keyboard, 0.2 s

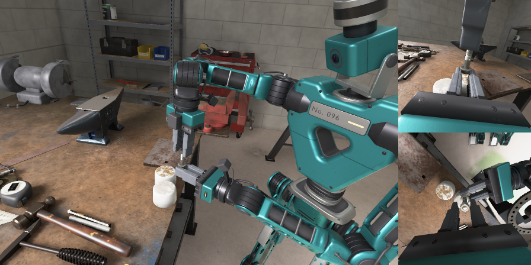R -25 348 560, -3 100 -1, 73 2 -68, 27. L -25 418 558, -85 -3 52, 52 3 85, 17. Camera 518, 3 46 89, 100 -6 0

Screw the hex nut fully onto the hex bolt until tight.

R> x27 L> x17
